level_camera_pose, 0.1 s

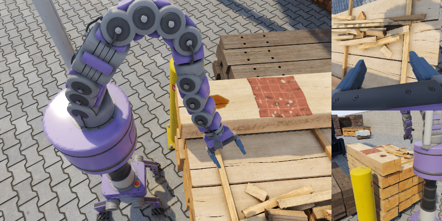R 227 803 326, 51 74 -45, -86 37 -36, 94. Base. Camera 1978, -1 83 56, 100 2 0
R557701331551574455414537464094 B500500500

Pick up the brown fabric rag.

R567707354553581475422536449094
